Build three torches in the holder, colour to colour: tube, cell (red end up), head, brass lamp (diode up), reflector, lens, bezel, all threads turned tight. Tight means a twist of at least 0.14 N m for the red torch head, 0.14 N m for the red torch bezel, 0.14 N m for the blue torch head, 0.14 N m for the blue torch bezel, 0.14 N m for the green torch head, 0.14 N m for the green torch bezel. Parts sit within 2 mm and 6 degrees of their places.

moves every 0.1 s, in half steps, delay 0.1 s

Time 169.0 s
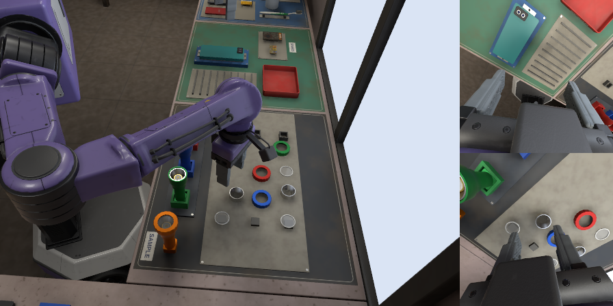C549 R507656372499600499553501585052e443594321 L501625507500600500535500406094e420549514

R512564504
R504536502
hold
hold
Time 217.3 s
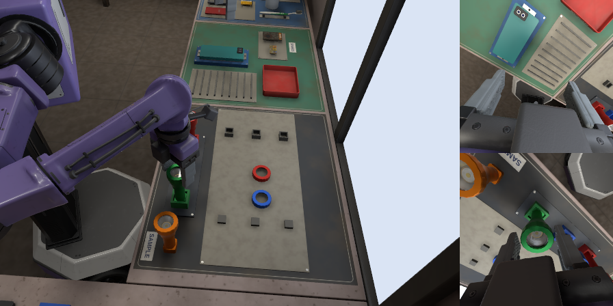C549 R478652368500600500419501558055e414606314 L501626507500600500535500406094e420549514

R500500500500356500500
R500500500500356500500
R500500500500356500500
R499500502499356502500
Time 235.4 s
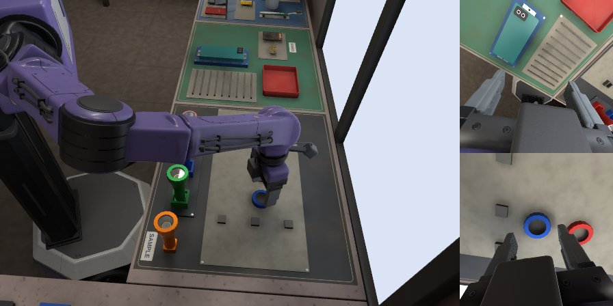C549 R528670370500600500467500594065e459585333 L501626507500600500535500406094e420549514

R497538501
R499542502
R499540502
R499532502500500500500
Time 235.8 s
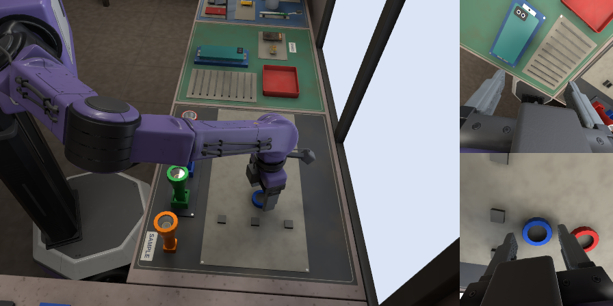C549 R528676371500600500467500594065e460586334 L501626507500600500535500406094e420549514

R500520500
R500510500
hold
hold
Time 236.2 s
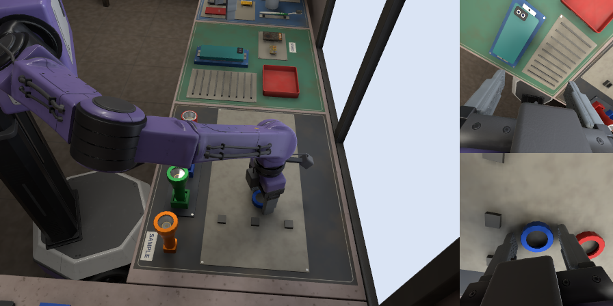C549 R528680371500600500467500594065e461587336 L501626507500600500535500406094e420549514

hold
R498500499500500500479
hold
hold
R500500500500500500493
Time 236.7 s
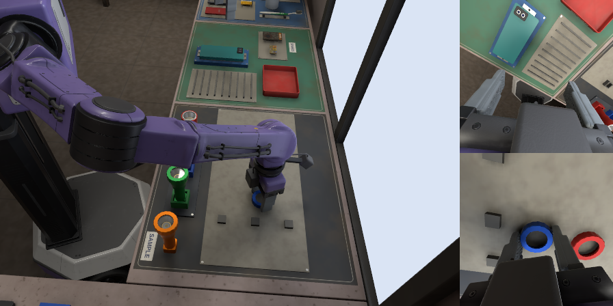C549 R528680371500600500467500594048e461587335 L501626507500600500535500406094e420549514

R500488500500494500500
R500468500500486500500
R499440502500460500504
R494414503500424500500
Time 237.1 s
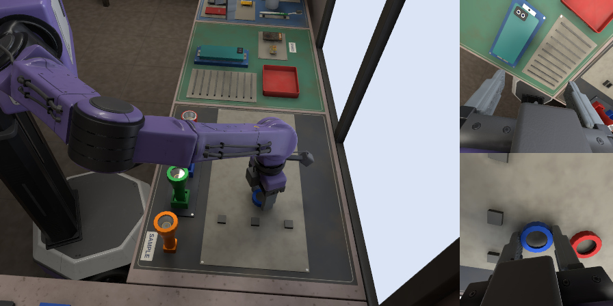C549 R528677371500600500462500593048e461587335 L501626507500600500535500406094e420549514

R486396509500394500500
R476390510499378502500e466482475
R462394516499372502500
R447400522499370502500
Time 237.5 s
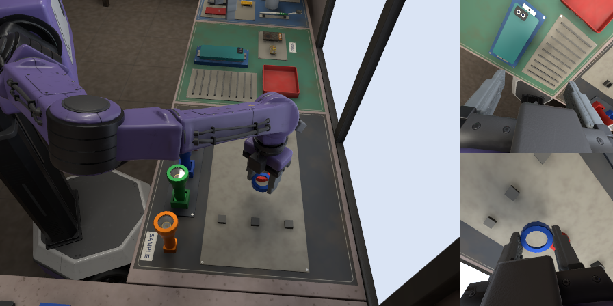C549 R525661372501600500418500557048e456583331 L501626507500600500535500406094e420549514

R430414528499370502500
R416430534499370502500
R404452539499370502500e461540467
R397472544499368502500e463564467
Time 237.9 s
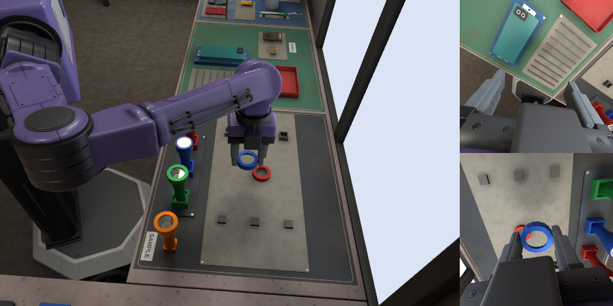C549 R514647376501600500401501487048e449584326 L501625507500600500535500406094e420549514

R391486546499368502500
R390494543499370502500
R390498543499370502500
R389500545499370502500
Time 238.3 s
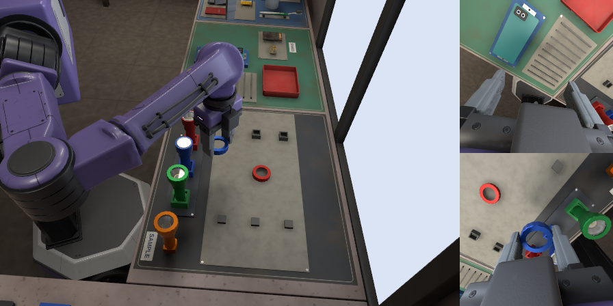C549 R497644384501600500436500423048e443595321 L501626507500600500535500406094e420549514

R400504542499380502500
R416508534501400503500
R442510523501430503500
R467508514502460501500
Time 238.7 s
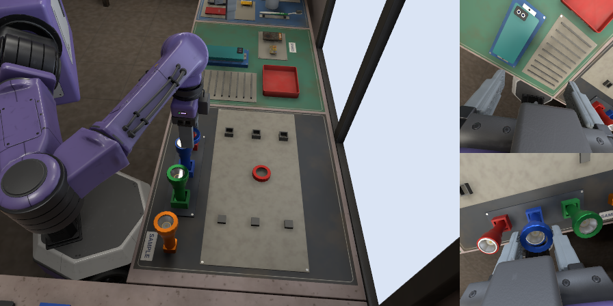C549 R483645390501600500490500401048e439601319 L501625507500600500535500406094e420549514

R485504506
hold
hold
hold
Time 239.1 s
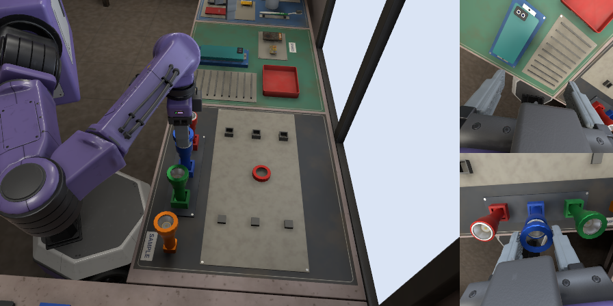C549 R479646391500600500507500400048e438603319 L501626507500600500535500406094e420549514

R500508500
R500516500
R500522500
R499522502
R497524501
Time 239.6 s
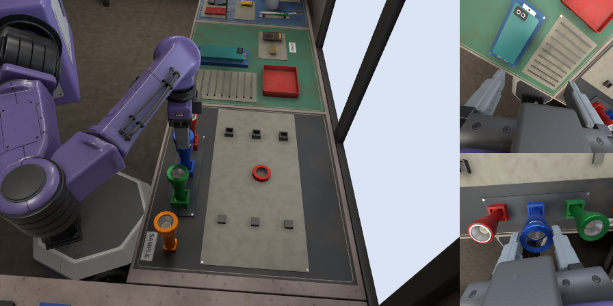C549 R479648391500600500507500400048e438603319 L501626507500600500535500406094e420549514

R497524501
R498518499
hold
hold
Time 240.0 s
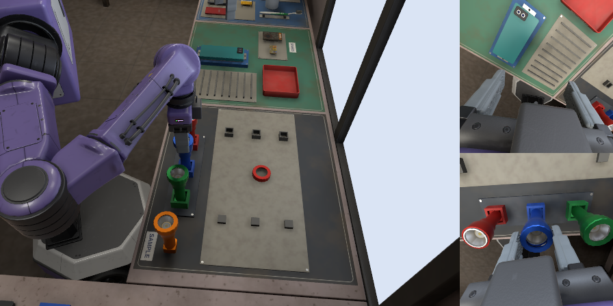C549 R479651391500600500507500400048e437604319 L501625507500600500535500406094e420549514

hold
R502500501500544500500
R502500501500586500500
R502500501500620500500
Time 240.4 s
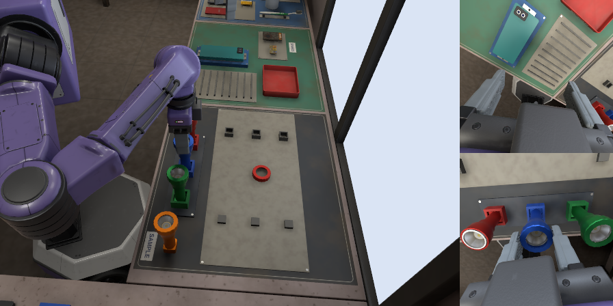C549 R479652391500600500503500400048e437605319 L501626507500600500535500406094e420549514

R500502500498632499500
R500502500500636500500
R500502500500638500500
R500502500500638500500
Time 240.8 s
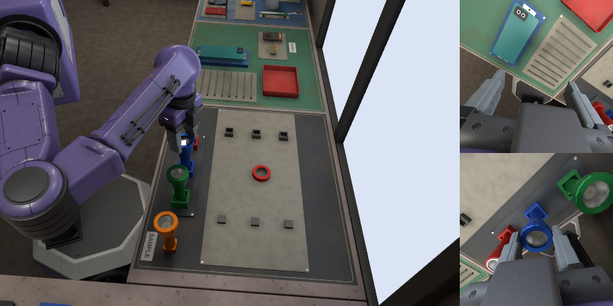C549 R479652392500600500437500422048e437605319 L501625507500600500535500406094e420549514

R500502500500638500500
R498502499500636500500e500494500
R498502499500636500500
R498502499500636500500
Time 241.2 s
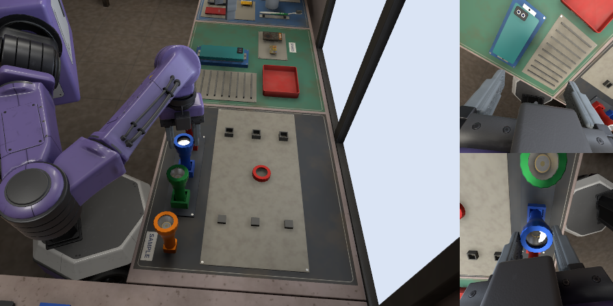C549 R479652392500600500401500489048e437606319 L501626507500600500535500406094e420549514

R500502500500638500500
R500502500500638500500
R500502500500638500500
R500502500500638500500e500500500
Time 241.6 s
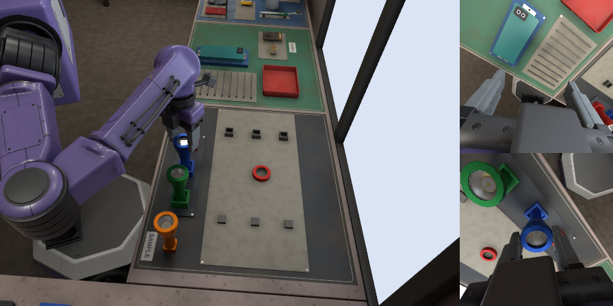C549 R479652392500600500422500562048e437606319 L501625507500600500535500406094e420549514

R498502499500638500500
R498502499500636500500e500492500
R498502499500636500500
R500502500499636502500
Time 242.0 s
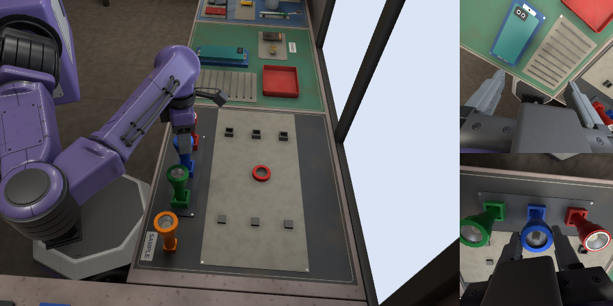C549 R479652392501600500488500599048e437606319 L501626507500600500535500406094e420549514

R500502500499638502500
R500502500500638500500e502498501
R498502499500638500500
R498502499500638500500
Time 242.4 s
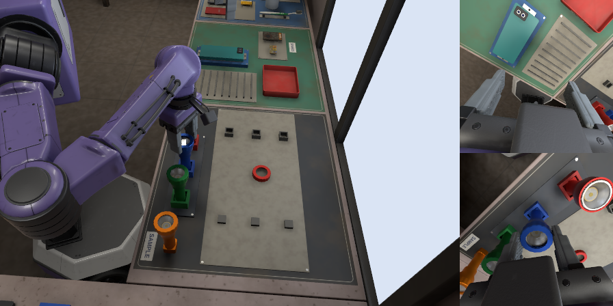C549 R479652392500600500561500579048e437605319 L501626507500600500535500406094e420549514

R498502499500638500500e500496500
R500502500500638500500
R500502500499636502500
R500502500499636502500
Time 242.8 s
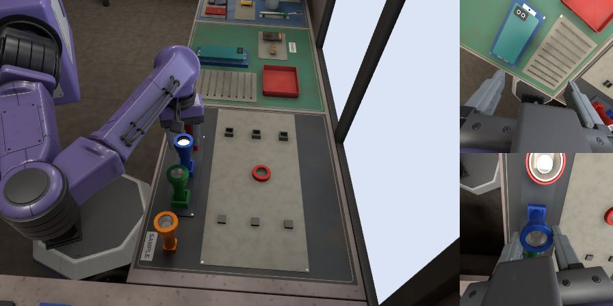C549 R479652392501600500599499513048e437605319 L501626507500600500535500406094e420549514

R500502500500636500500
R500502500500628500500
R498502499500618500500e496526503
R500502500500594500500e497542505
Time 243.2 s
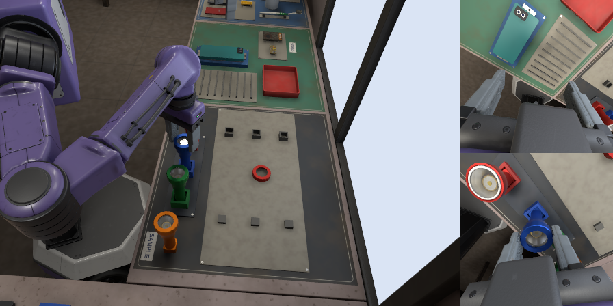C549 R479652392500600500580500441048e437606319 L501625507500600500535500406094e420549514

R500502500500560500500
hold
hold
hold
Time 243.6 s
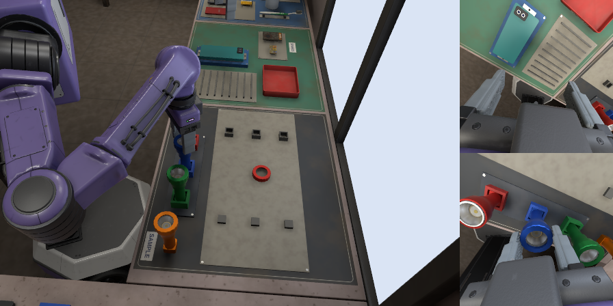C549 R479652391500600500549500413048e437611320 L501626507500600500535500406094e420549514

hold
R500502500500456500510
R500502500500410500508e501464494
R500500500500374500500
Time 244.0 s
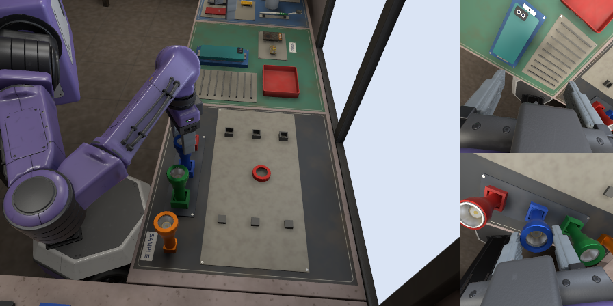C549 R479652392500600500552500414058e437611320 L501626507500600500535500406094e420549514

R499498502500360500500
R499498502500358500500
R500500500500358500500
R500500500500358500500
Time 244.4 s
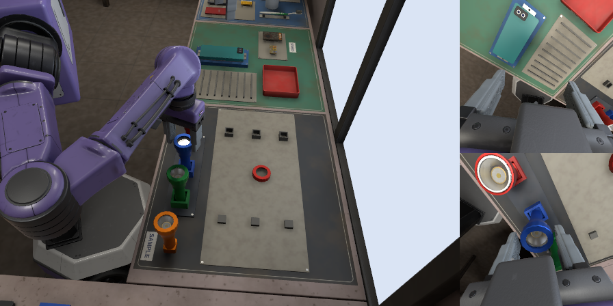C549 R479652392500600500596500472056e437605319 L501625507500600500535500406094e420549514

R500500500500358500500
R500500500500358500500
R500500500500358500500
R500500500500358500500
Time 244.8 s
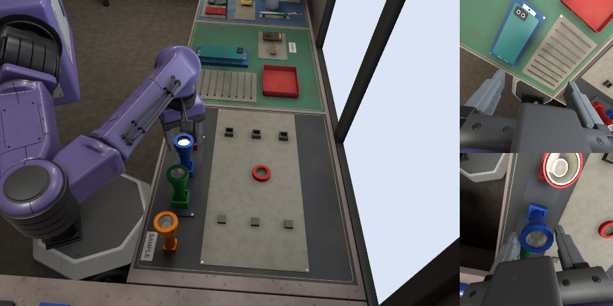C549 R479652392500600500587500550056e437604319 L501625507500600500535500406094e420549514

R500500500500358500500
R500500500500358500500
R500500500500358500500
R500500500500358500500
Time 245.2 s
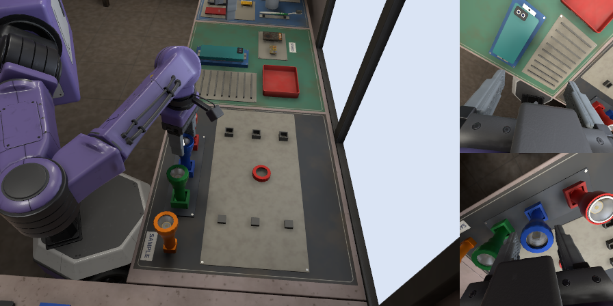C549 R479652391500600500524500597056e437603319 L501626507500600500535500406094e420549514

R498500499502358501500
R497500501502358501500
R499498502500358500500
R500500500500358500500
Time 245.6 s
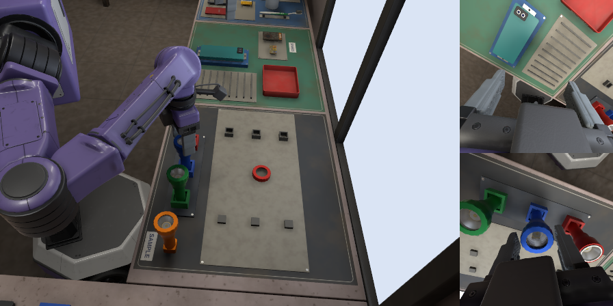C549 R479652391500600500446500584056e437603319 L501626507500600500535500406094e420549514

R500498500500358500500
R500500500500358500500
R500500500500358500500
R500500500500358500500
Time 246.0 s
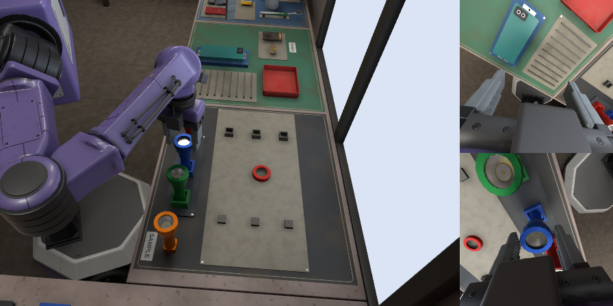C549 R479652392500600500402500519056e437602319 L501626507500600500535500406094e420549514

R500500500500358500500
R500500500500358500500
R500500500500358500500
R500500500500358500500
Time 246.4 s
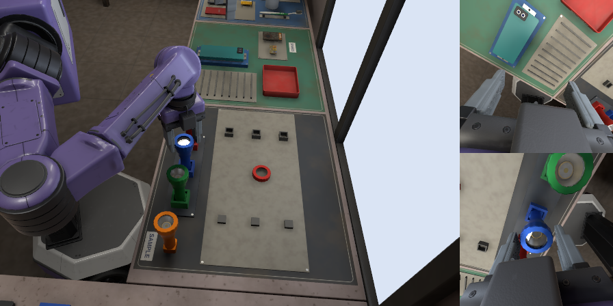C549 R479652392500600500418500442056e437601319 L501626507500600500535500406094e420549514

R500498500500358500500
R500500500500358500500
R498500499500364500500
R500500500500402500500
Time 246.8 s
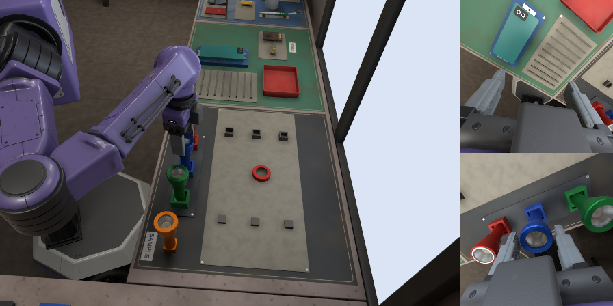C549 R479652391500600500485500401056e437601319 L501626507500600500535500406094e420549514

hold
hold
hold
hold
